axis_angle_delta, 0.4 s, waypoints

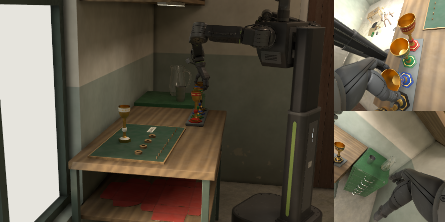R 441 -341 1184, 0 0 -100, 97 26 0, 81, tips 13 -10 103, 18 89 104, 3 90 105, -11 90 102, -24 88 86. L 489 137 944, 34 -4 -94, 94 -10 34, 53, tips 13 -7 104, 20 -73 105, 5 -73 105, -8 -35 48, -19 -35 44. Base. Camera -1011 2184 1394, 63 -74 -23, -76 -65 1

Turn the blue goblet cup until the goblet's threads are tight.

right position: 0.0 0.1 0.0; rotation: -0.98 -0.04 -0.21 0.3; thumb: 0.0 0.0 0.0
left position: 0.0 0.1 0.0; rotation: 0.01 -0.01 1.00 55.7; gripper: 6.5; thumb: 0.0 0.7 0.0; index: 0.0 -0.7 0.0; middle: 0.0 -0.5 0.0; ring: 0.0 0.0 0.2; little: 0.1 0.1 0.2
base: 0.0 0.0 0.0
